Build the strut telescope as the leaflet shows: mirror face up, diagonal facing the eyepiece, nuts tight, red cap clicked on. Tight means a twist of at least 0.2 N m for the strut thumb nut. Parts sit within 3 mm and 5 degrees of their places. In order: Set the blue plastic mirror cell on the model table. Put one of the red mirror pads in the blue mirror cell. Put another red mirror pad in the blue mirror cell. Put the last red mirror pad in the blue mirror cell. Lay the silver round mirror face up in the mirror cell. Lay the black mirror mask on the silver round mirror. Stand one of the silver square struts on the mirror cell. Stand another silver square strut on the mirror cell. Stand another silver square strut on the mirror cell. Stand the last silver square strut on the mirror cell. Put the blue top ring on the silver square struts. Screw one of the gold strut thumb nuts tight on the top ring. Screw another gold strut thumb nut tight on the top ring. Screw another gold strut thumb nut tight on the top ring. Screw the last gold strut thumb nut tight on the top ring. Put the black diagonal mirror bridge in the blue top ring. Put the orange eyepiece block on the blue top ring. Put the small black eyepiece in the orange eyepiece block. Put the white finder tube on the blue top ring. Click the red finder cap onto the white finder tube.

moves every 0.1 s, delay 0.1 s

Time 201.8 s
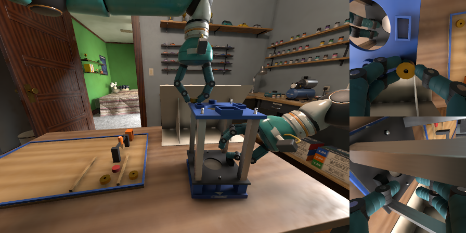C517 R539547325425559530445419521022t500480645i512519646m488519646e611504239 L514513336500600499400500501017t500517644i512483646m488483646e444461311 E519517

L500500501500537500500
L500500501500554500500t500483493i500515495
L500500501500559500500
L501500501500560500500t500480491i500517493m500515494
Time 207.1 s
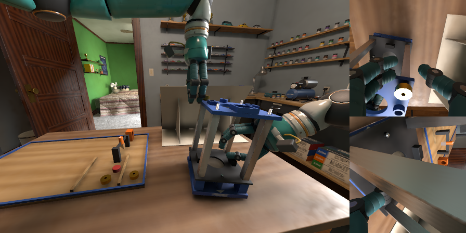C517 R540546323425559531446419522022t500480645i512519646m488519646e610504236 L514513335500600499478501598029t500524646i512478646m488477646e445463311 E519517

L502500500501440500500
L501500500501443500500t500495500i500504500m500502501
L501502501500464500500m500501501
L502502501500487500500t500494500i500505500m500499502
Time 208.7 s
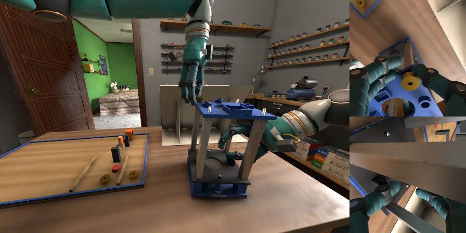C517 R539547325425558530445419521022t500480645i512519646m488519646e611504239 L514514337499600500563501578021t500518646i512484646m488475648e445463311 E519517

L503501498500560500500t500496499i500502500m500506498
L500501498499560500500t500492497i500505499m500510497
L500501496499561500500t500488496i500508498m500512496
L500502495499561501500t500501500i500498500m500503499
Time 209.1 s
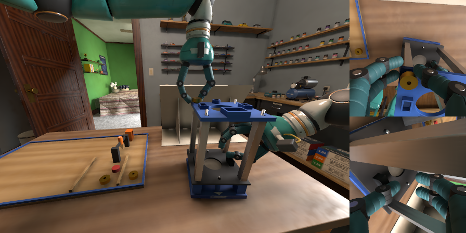C517 R539546325425558530445419521021t500481645i512519646m488519646e611504239 L515513337500600500600500500014t500516645i512487646m488482646e445463311 E519517

L500502495499561501500i500496501m500500501
L499503495499561501500t500508503
Rt500490503 L498504495499561501500t500509503m500499501
Rt500489503 L498504495499561501500t500511504
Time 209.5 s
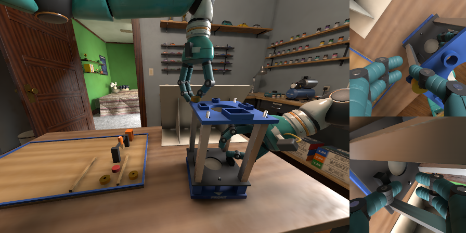C517 R539546325425558530445419521019t500483644i512519646m488519646e611504239 L515513337500600500562500422008t500509642i512485646m488484647e445464311 E519517

Rt500488503 L498504496499561501500t500514505
Rt500487503 L497505496499560501500t500516506
L496505497499561500500t500517506
Rt500486503 L496505497499561500500t500524506i500496500m500496500
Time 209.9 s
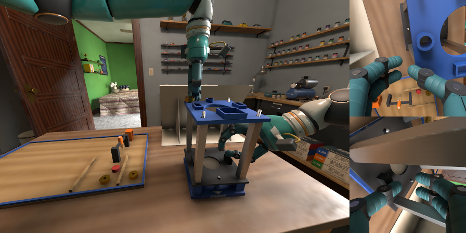C517 R539546326424558530446419521019t500483644i512519646m488519646e610504239 L514513337500600500478500402007t500508642i512484646m488484647e445464311 E519517

L497505497500560501500t500530506i500493500m500494500
Rt500486503 L498505496500557501500t500533506i500494500
L498505496499537501500t500533506
Lt500531504
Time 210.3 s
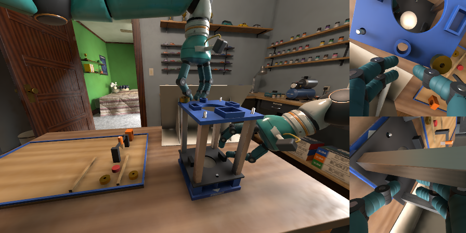C517 R539546326424558530446419521021t500480645i512519646m488519646e611504239 L514512337500600500413500450026t500522645i512478647m488479647e444464311 E519517

hold
Lt500494499i500503500m500503499
Lt500474494i500511497m500511496
L500502497t500462487i500519493m500519492
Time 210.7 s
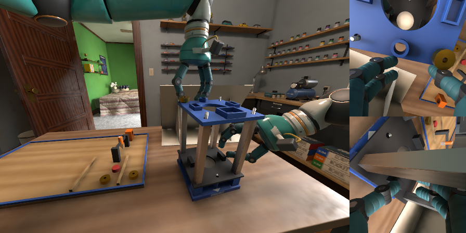C517 R539546325424558530446419521022t500480645i512519646m488519646e611504239 L513513337500600500411500454039t500535647i512478646m488480646e444465311 E519517

Lt500463484i500523490m500521491
Rt500488504 Lt500481492i500516494m500510496
Lt500519509i500489504m500483507
Rt500489504 Li500482506m500482507
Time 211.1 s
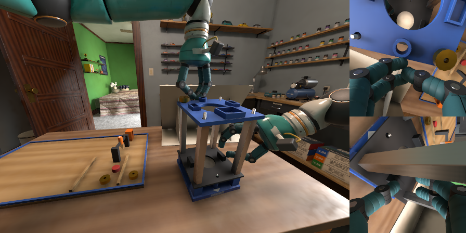C517 R539546325424558530446419521022t500480645i512519646m488519646e611504239 L513514337500600500411500454000t500501635i512492642m488495640e444465311 E519517

Rt500489503 Li500481505m500485505
Li500485503
Rt500490502 Li500488502
Lt500503501
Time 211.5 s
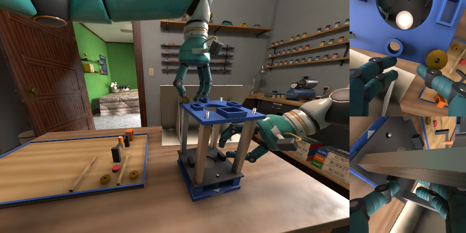C517 R539546323425558531446419522022t500480646i512519646m488519646e610504235 L514513335500600500411500455028t500522645i512475647m488479647e444465311 E519517

L503501497500488500500i500495501
Rt500490502 L504501496500464499500i500499500
L505501495500446499500t500502500i500505499
L505501497500440500500i500508499
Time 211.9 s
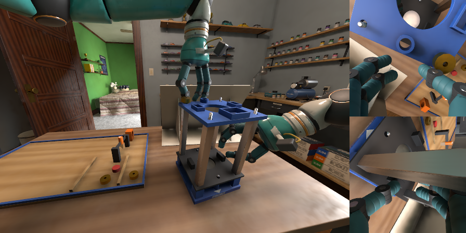C517 R539546325424558530446419521021t500481645i512519646m488519646e611504239 L513513336500600500432500427033t500524646i512469648m488478647e444465311 E519517

L505500498500439500500i500507499
Rt500503499 L504500499500440499500
Rt500508498 L503501499500440499500
L502502499500440500500t500504501
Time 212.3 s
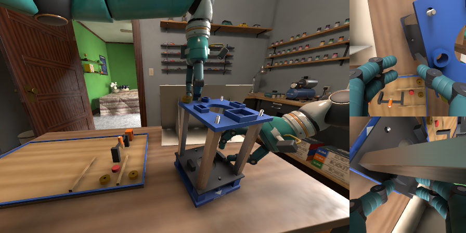C517 R539547325425559530445419521028t500474647i512519646m488519646e611504239 L514513336500600500514500401027t500521644i512477647m488478647e445464311 E519517

L503502499500439500500t500506502
L503502499500440500500
Rt500501500 L502502500500440500500t500508503
L501501500500440500500
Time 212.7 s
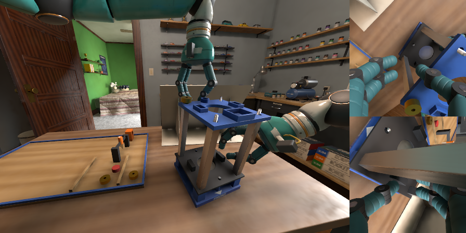C517 R539547325425559530445419521023t500479645i512519646m488519646e611504239 L515513337499600500586500449026t500520645i512477647m488478647e445464311 E519517

L501501499500439499500t500508502
L501500499500439499500
L500501499499440500500
L500501498499440500500t500501500
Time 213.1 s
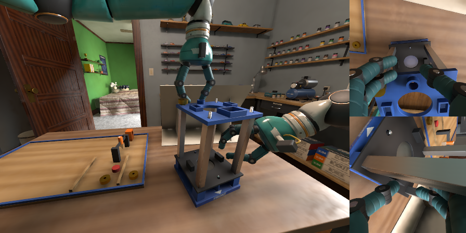C517 R539547325425559530445419521022t500480646i512519646m488519646e611504239 L514513338500600500593500536033t500527647i512477647m488476647e445464311 E519517

L501503498500440500500t500497499
L501503498500439500500t500496499m500501500
L500502497500440500500t500496499
L500502497500440500500m500497501
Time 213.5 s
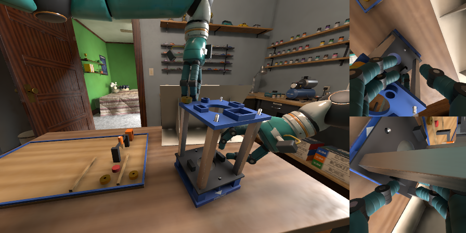C517 R539547325425559530445419521022t500480646i512519646m488519646e611504239 L513513338500600499531501595029t500525646i512477647m488482645e445463311 E519517

L501502497500440500500m500494503
L501502497500439500500m500491503e498496500
L502502496500440500500m500491503
L503503496500440500500i500493502m500490502
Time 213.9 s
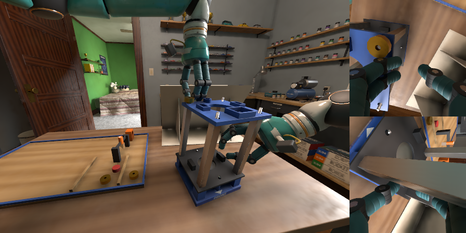C517 R539547323425559531446419522022t500480646i512519646m488519646e610504235 L513512335500600499448500585022t500523646i512486644m488482646e444462310 E519517

L504503496500439500500i500489503m500490502
L503503496500439500500i500486503
L503502496500453500500t500495500i500497504m500506500
L503502497499477500500i500498503m500508499
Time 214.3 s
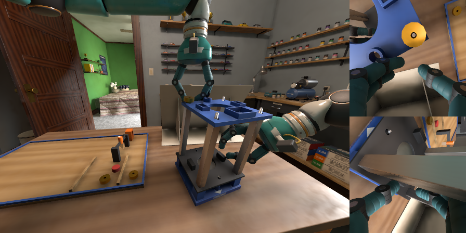C517 R538547323425559531446419522022t500480646i512519646m488519646e608504235 L512513335500600500400500509025t500522646i512487644m488474648e441460311 E519517

L503502497t500495500i500499503m500508499
L502502497500499500500t500495500i500500502m500508499
Lt500495500i500500502m500506499
Lt500495500i500500502m500506500
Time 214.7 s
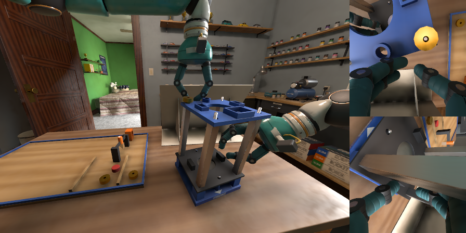C517 R538547323425559531446419522022t500480646i512519646m488519646e608504235 L512513335501600500400501503012t500517646i512492645m488483647e441460311 E519517

Lt500495500i500501502m500505500
Lt500495500i500501502m500505500
Lt500495500i500502502m500506500
Lt500495500m500505500
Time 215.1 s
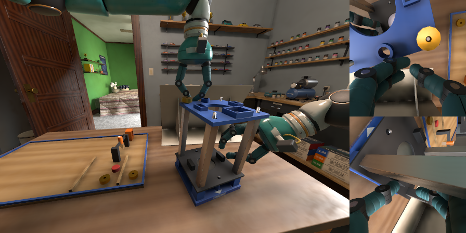C517 R538547323425559531446419522022t500480646i512519646m488519646e608504235 L512513335501600500400501503001t500511646i512496646m488489647e441460311 E519517

Lt500495500m500505500
Lt500496499i500501500m500503499
Lt500487493i500508496m500510495
Lt500485492i500510495m500512495
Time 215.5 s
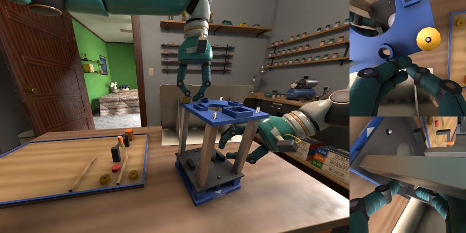C517 R538547323425559531446419522022t500480646i512519646m488519646e608504235 L512513335501600500400501503000t500506646i512498646m488494646e442460311 E519517

Lt500491495i500506497m500507497
Lt500498500i500501500m500500501
Lt500499500i500500501m500499500
L500501498499513500500t500499499i500499500m500499500
L500501498499536501500t500499499i500499500
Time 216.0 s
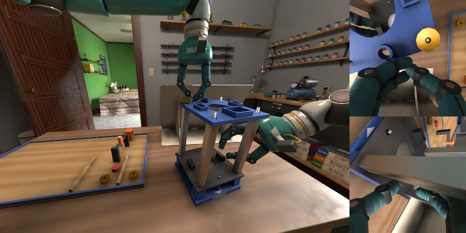C517 R538547323425559531446419522022t500480646i512519646m488519646e608504235 L512513335501600500400501506000t500505645i512498646m488496646e442460311 E519517

L500502498500551501500
L501501499500557500500
L500501499499558500500t500498499
L500500499499558500500
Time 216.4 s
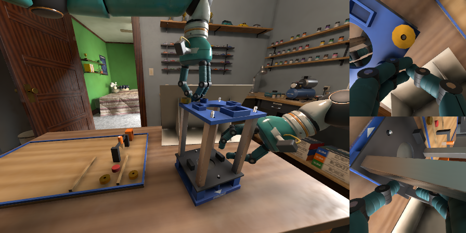C517 R538547323425559531446419522022t500480646i512519646m488519646e608504235 L512513335500600499430500571000t500506645i512499645m488496646e442461311 E519517

L501500500500558500500
L502501501500558500500
L502502500500558500500
L502502499500558500500t500498499i500501500
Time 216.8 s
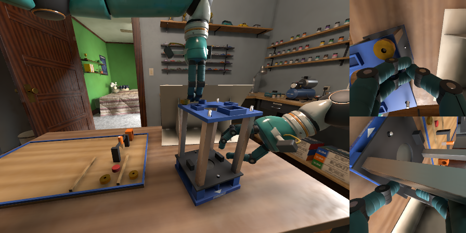C517 R538547323425559531446419522022t500480646i512519646m488519646e608504235 L512513336500600499509501600000t500506645i512497646m488499644e443462311 E519517

L502502498500557500500
L503501498500557500500
L502500499500558500500i500503499
L501500500500557500500i500501499
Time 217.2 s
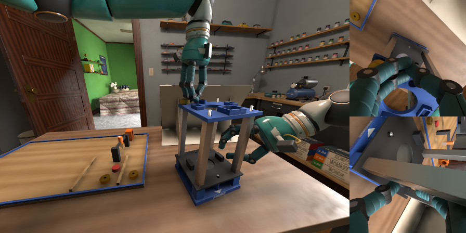C517 R538547323425559531446419522022t500480646i512519646m488519646e608504236 L513513335500600499582501558000t500506645i512497646m488496645e443463311 E519517

L501500499500557500500t500488494i500509496m500508497
L501500497500558500500t500477486i500517491m500517492
L501501497500535500500t500472481i500522487m500521488
L500501500500491500500
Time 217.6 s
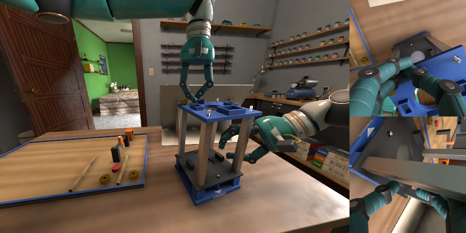C517 R538547323425559531446419522022t500480646i512519646m488519646e608504235 L514513335500600499598500480000t500502643i512499645m488499645e444463311 E519517

L499501501500461500500
L499500501500452500500t500478485i500520489m500517490
L499500501500462500500t500483489i500514492m500513493
L500502501500481500500t500489493i500511495m500508496
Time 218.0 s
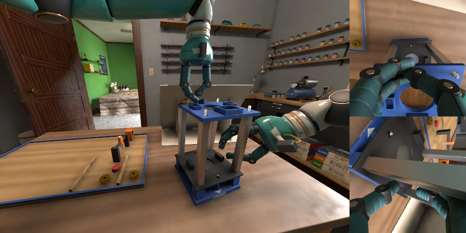C517 R538547323425559531446419522022t500480646i512519646m488519646e608504235 L513513335500600499595500531000t500499642i512502644m488500644e443463311 E519517

L501503500500508500500t500494496i500506497m500503498
L501503499500536500500t500500499i500501500m500499500
L501502499500554500500t500498499i500502499
L501502499500559500500t500487492i500510494m500509495
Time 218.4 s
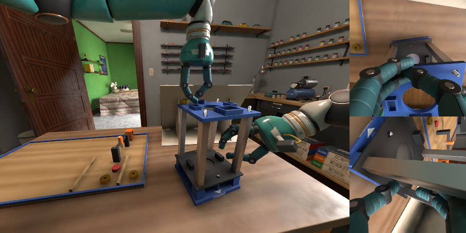C517 R538547323425559531446419522022t500480646i512519646m488519646e608504236 L513514335500600500600500506000t500502642i512500645m488498644e444464311 E519517

L501502498500560500500t500477484i500519488m500518490
L500502497500561501500t500477484i500519488
L500501498500558501500
L500500498500555500500m500517490
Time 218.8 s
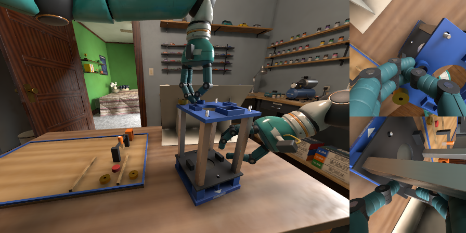C517 R538547323425559531446419522022t500480646i512519646m488519646e608504235 L514514335500600500568500426000t500499641i512502644m488500643e444464311 E519517

L500499498499552500500i500520488
L500499497499552500500
L500499496500550500500
L499500496500545500500
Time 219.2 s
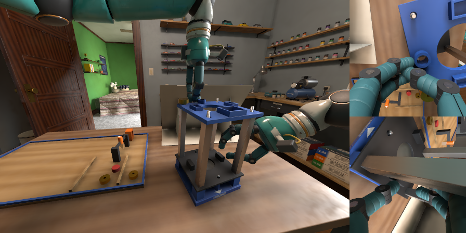C517 R538547323425559531446419522022t500480646i512519646m488519646e608504235 L513513335500600500497500400000t500499641i512501644m488500643e443464311 E519517

L500501497499532500500
L500501497499516500500
hold
Lt500483490i500517491m500513493
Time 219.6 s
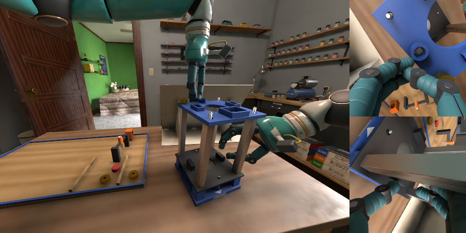C517 R538547323425559531446419522022t500480646i512519646m488519646e608504235 L513513335500600500460500408000t500499641i512501644m488500643e443464311 E519517

Lt500489493i500512494m500508496
L501501498499506500500t500495497i500507497m500503499
L500501498499516500500t500501500i500503500m500499501
L500501497500517500500t500506502i500499501m500495502
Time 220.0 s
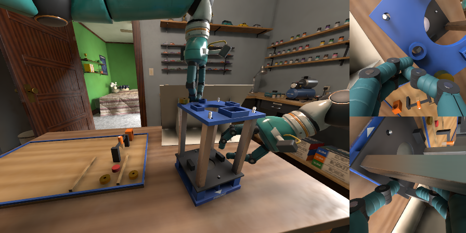C517 R538547323425559531446419522022t500480646i512519646m488519646e608504235 L513513335500600500454500411000t500500642i512499646m488498644e443465311 E519517

L501501496500510500500
hold
Lt500504501
L501502497
L501502497499506500500
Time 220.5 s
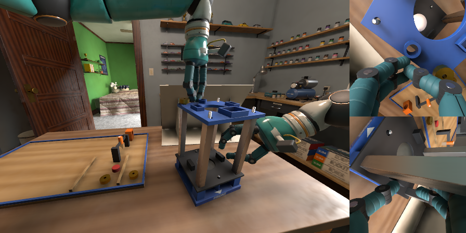C517 R538547323425559531446419522022t500480646i512519646m488519646e608504235 L513513335500600500443500418000t500503643i512495647m488497645e442465311 E519517

L501502497499516500500
L502502497499518500500t500496498i500508497m500502499
Lt500484491i500516491m500512494
Lt500475483i500524485m500521488
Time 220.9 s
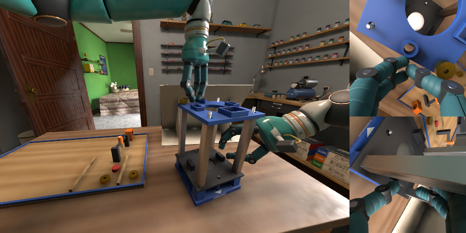C517 R538547323425559531446419522022t500480646i512519646m488519646e608504235 L513513335501600500430500428000t500505643i512494648m488494646e442465311 E519517

L500502496500501501500t500479486i500522487m500518490
Lt500488492i500516492m500512494
L500501497t500495497i500510496m500506498
Lt500499499i500507497m500503499
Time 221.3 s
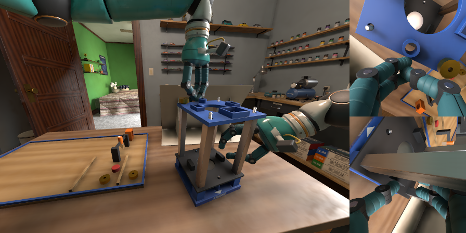C517 R538547323425559531446419522022t500480646i512519646m488519646e608504235 L513513334500600500428500430000t500498640i512498645m488498644e442465311 E519517

Lt500505500i500501498m500497500
Lt500517503i500489501m500486502
L501501497t500527504i500480502m500477503
Lt500525504i500479502m500479503
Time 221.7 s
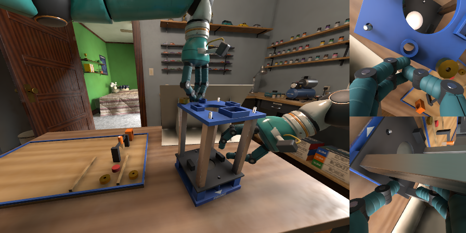C517 R538547323425559531446419522022t500480646i512519646m488519646e608504235 L512513334500600500428500430000t500503640i512494646m488494645e443465311 E519517

Lt500515502i500482501
Lt500512503i500493500m500495500
Lt500510504i500499500m500499500
Li500502499m500501499
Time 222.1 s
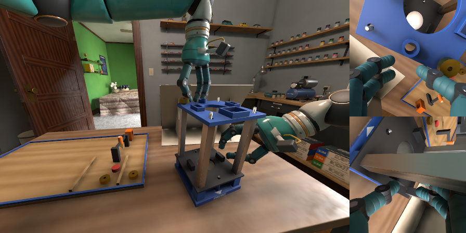C517 R538547323425559531446419522022t500480646i512519646m488519646e608504235 L513513335500600500428500430030t500521642i512473647m488474648e443465311 E519517

Lt500509504
Lt500510504
Lt500510504i500501500m500501500
Lt500511504
L501503496499497499500i500501500m500501500
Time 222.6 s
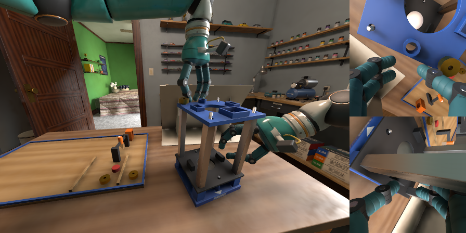C517 R538547323425559531446419522022t500480646i512519646m488519646e608504235 L513513335500600500428500431029t500522645i512476646m488476647e443464311 E519517

L501503496499479499500
L501503497500459500500t500511503
L503504496500449500500t500511503
L504505496500446500500t500511502
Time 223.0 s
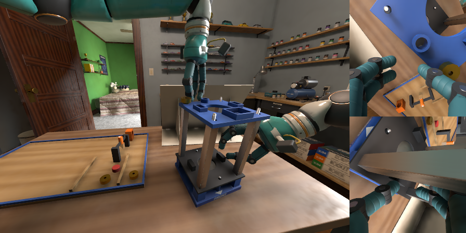C517 R538547323425559531446419522022t500480646i512519646m488519646e608504235 L512512335500600500460499408031t500524647i512476647m488476647e443464311 E519517

L504502498500445500500
L503499499501445500500t500505500
L503500500501445499500t500503500
L502500500500447499500t500495499i500503500m500504500
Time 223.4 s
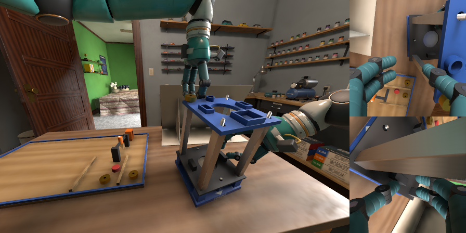C517 R538547323425559531446419522022t500480646i512519646m488519646e608504235 L513513335499600500538500407037t500529647i512476647m488476647e443464311 E519517

L502501499500465500500t500491499i500505500m500506500
L502500499500486500500t500491499
L502500498500497500500t500493499i500505500m500506499
L501500498t500495500i500505500m500506500
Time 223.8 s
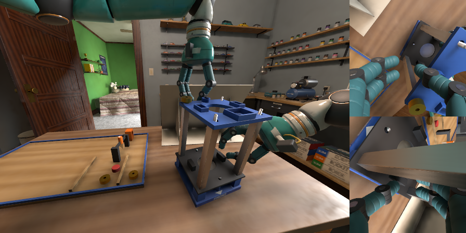C517 R538547323425559531446419522022t500480646i512519646m488519646e608504235 L513513335500600499572500430018t500516645i512480647m488481647e444464311 E519517

Lt500497501i500505500m500505500
Lt500498501i500505500m500505500
Lt500498501i500505500m500506500
Lt500498501i500505500m500505500
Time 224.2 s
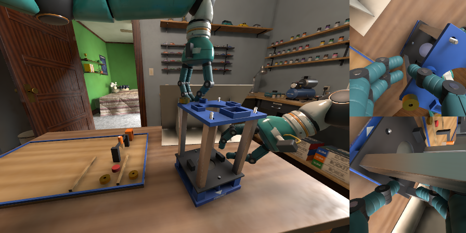C517 R538547323425559531446419522022t500480646i512519646m488519646e608504235 L513513335500600500572500430004t500507644i512486647m488487647e444464311 E519517

Lt500500502i500505500m500505500
Li500505500m500506500
Li500505500
Lt500503502i500505500
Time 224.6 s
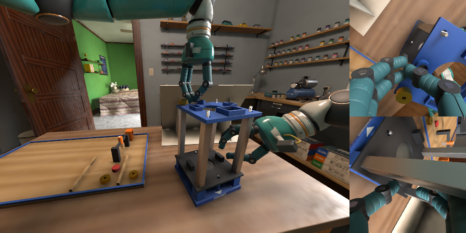C517 R538547323425559531446419522022t500480646i512519646m488519646e608504236 L514513335500600500572500430000t500502644i512491647m488493647e444464311 E519517

Lt500496499i500506498m500506497
Lt500486492i500513493m500515492
Lt500481489i500517491m500519490
Lt500479486i500520489m500521489
Lt500483489i500516492m500517491
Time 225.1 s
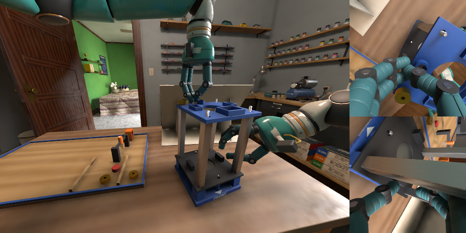C517 R538547323425559531446419522022t500480646i512519646m488519646e608504236 L514513335500600499572500430000t500500643i512495646m488496646e444464311 E519517

Lt500492495i500509496m500510495
Lt500498498i500504498m500505498
Lt500503501i500499500m500501500
Lt500503501i500498500m500499500
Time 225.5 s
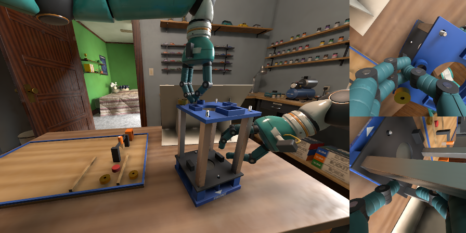C517 R538547323425559531446419522022t500480646i512519646m488519646e608504236 L514513335500600499572500430000t500500643i512496646m488497646e444464311 E519517

Lt500492495i500508496m500508495
L500501500500506500500t500481488i500517491m500518490
L500501500500516500500t500476483i500522488m500523487
L500500500500517500500
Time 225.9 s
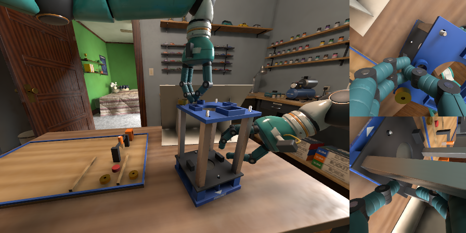C517 R538547323425559531446419522022t500480646i512519646m488519646e608504235 L514513335500600499569500428000t500499642i512496645m488497645e444464311 E519517

L500500499500509500500t500478485
hold
L500500500
hold
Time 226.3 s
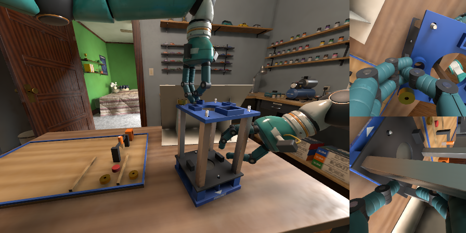C517 R538547323425559531446419522022t500480646i512519646m488519646e608504235 L514513334500600499557500418000t500497641i512498644m488499644e444464311 E519517

hold
Lt500487490i500512492m500512492
Lt500506500i500496499m500495499
Lt500523504i500482502m500482502
Lt500525505i500479503m500479503
Lt500525505m500480503
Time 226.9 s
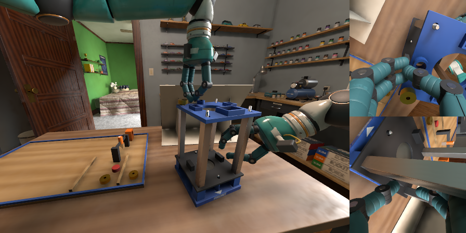C517 R538547323425559531446419522022t500480646i512519646m488519646e608504235 L513513335500600500558500418000t500504641i512489645m488491645e444464311 E519517

Lt500522504m500489501
Lt500522504
Lt500522505i500499500m500499500
Lt500522506
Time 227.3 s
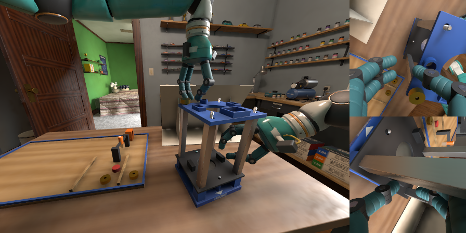C517 R539547323425559531446419522022t500480646i512519646m488519646e610504235 L515512335500600500558500418023t500516642i512476647m488476647e445463311 E519517

Lt500522506
Lt500523506
Lt500523505
Lt500522504
